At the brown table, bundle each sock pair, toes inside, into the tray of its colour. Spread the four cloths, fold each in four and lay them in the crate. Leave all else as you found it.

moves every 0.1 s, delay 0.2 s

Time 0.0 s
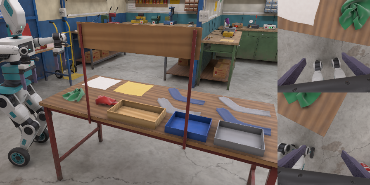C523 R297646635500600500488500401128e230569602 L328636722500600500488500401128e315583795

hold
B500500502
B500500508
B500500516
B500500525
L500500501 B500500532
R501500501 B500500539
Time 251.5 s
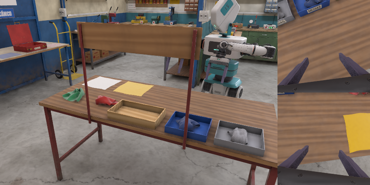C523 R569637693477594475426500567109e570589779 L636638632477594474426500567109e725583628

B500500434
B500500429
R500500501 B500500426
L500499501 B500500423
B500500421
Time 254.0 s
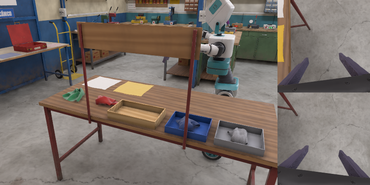C523 R606637862469594515543500590109e691589886 L567638781469594514544501590109e588583696

hold
B503500499
B510500500
B517500500
R499501501 B524500500
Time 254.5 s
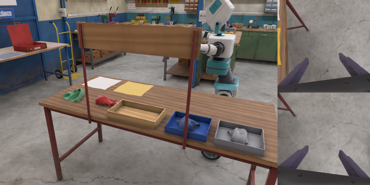C523 R608637865470594516546500589109e695589886 L567637785469594516546500589109e585583700

B530500499
B536500499
B542500500
B547500500
B552500499
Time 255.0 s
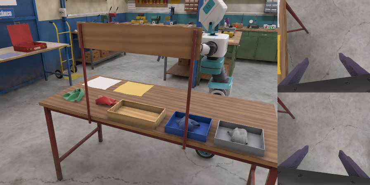C523 R594637873470594516546500589109e683589893 L553638792469594516546500589109e572583706

B556500499
B560500499
B564500499
B567500499
B569500500
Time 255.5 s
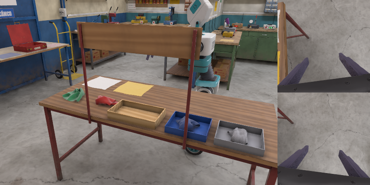C523 R567637887470594516546500589109e657589907 L526638807469594516547500589109e546583720

B570500500
B570500499
B570500499
B570500499
B569499499
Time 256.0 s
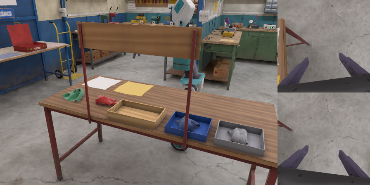C523 R533637905470594516546500589109e623589925 L491638825469594516547500588109e512583739

B567499499
B564500499
B561501499
B557500500
B553500500
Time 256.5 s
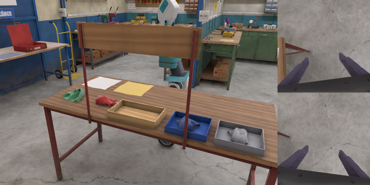C523 R500637923470594516547500588109e590589942 L458638844470594516547500588109e478583757

B548500499
B543500499
B537500500
B531500500
B525500500
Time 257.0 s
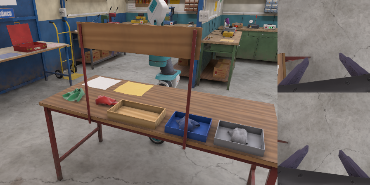C523 R476637936470594516547500588109e565589956 L434638856470594516547500588109e453583770

B519500500
B512500500
hold
B501500503
B502500508
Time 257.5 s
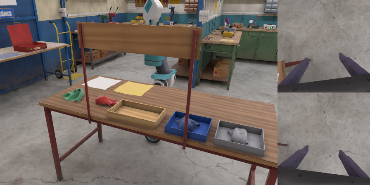C523 R467637941470594516547500588109e554589962 L424638862470594516547500588109e441583776

B504500515
B507500522
R499500499 L499500499 B509500529
B510500535
B511501541
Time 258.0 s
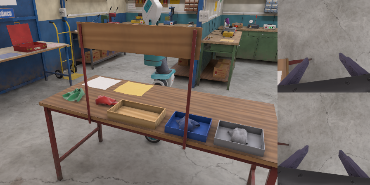C523 R459637937469594514542500591109e547589962 L421638855469594514542501591109e442583772

B513501547
L500500499 B515501553
B516500557
B517501562
R500500499 B518501566
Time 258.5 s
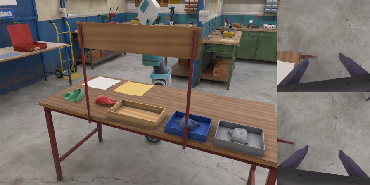C523 R434637920467594509525500597109e518589961 L412638833467594508525500597109e447583756

B520501570
B521501573
B521502576
L500500499 B522502578
R500499499 B522502580
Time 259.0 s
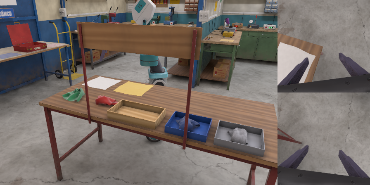C523 R404637888466594499498500600109e475589950 L405638798466594499499500600109e460583734

B522502582
B523502583
L501500500500499500500 B523501582
B523501582
L500500500500500500500 B522502581
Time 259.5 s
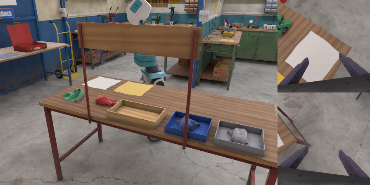C523 R381637841468594489467500595109e429589922 L411638756467594489468500595109e482583712

B522502579
B522501577
B521501575
L500500501 B520502572
B519502568
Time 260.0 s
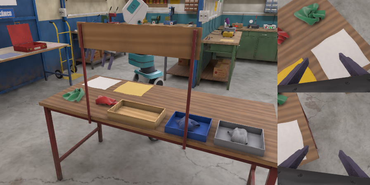C523 R374637791473594480440500580109e395589882 L428638719472594479440500580109e510583698

R500500500 B518501564
B516500560
B515500555
B514501550
R500500501 B512501544
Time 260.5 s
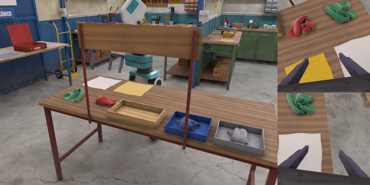C523 R379637750479594474422500563109e376589842 L450638694478594473422500563109e535583694

L499500500 B511501538
B509500532
B507500526
B505500520
R500499501 B504500513
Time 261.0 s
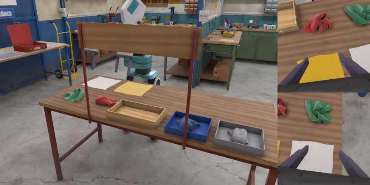C523 R388637726483594471413500550109e370589815 L466638681483594470413500550109e551583695

R499500501 L499500501 B502500506
Le500495501
hold
hold
hold
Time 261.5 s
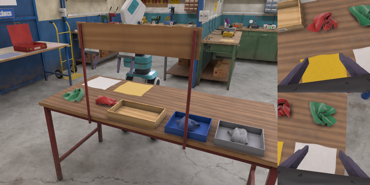C523 R390638722484594470412500547109e369589809 L469638679484594470412500547109e555582696

hold
B506500502
B519500507
B531500511
B534500512
B526500508
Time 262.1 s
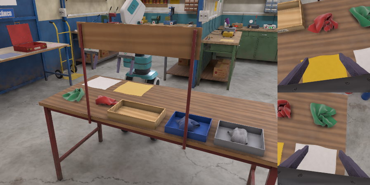C523 R389637718484594469411500546109e368589805 L469637677484594469411500546109e554582693

hold
hold
hold
hold
hold
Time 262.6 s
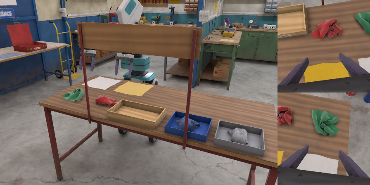C523 R386637705485594470410500544109e363589792 L467638666485594469410500544109e552582685

hold
hold
hold
R493500496500500500496 L499500492500500500495
R486501491501500499485 L498501484500500500483
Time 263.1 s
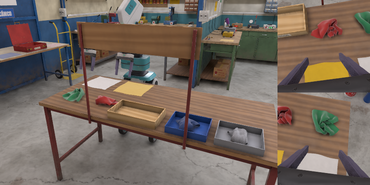C523 R386637706485594469410500544109e363589792 L467638666485594469410500544109e552582685

R479503485 L496503475501500500500
R473504482502500499470 L495504467501500499467
R468507479502500498500 L495507462501500499500
R466511477502500498485 L495510460501500500477
R468514478502500499500 L495513461501500500500
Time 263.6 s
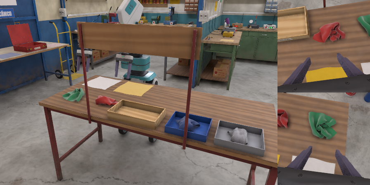C523 R377638700486595472410500544079e364590789 L466639655486594470410500544083e549583685

R471515480501499499485 L495515464500500500484e483507499
R474517481501499499500 L495517468500500500500e483505500
R476519482502500499491 L495518471500500500490
R480522483502500499500 L495521474500499500500
R483523484 L496523478500499500500
